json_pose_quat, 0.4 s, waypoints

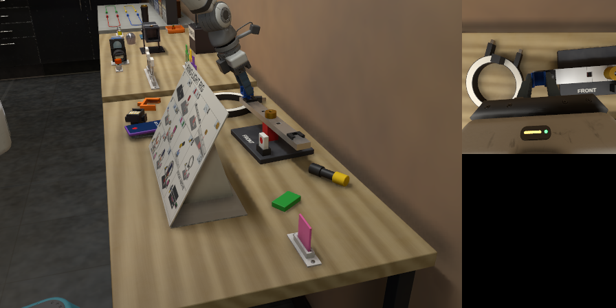R 799 89 821, 39 -6 -92, -16 -99 0, 27. Base. Camera 150 -961 1220, 44 78 -44, 87 -50 -2
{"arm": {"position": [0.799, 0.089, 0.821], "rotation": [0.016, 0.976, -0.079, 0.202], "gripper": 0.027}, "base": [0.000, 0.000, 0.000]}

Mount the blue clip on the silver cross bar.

{"arm": {"position": [0.795, 0.066, 0.821], "rotation": [0.017, 0.976, -0.080, 0.202], "gripper": 0.020}}
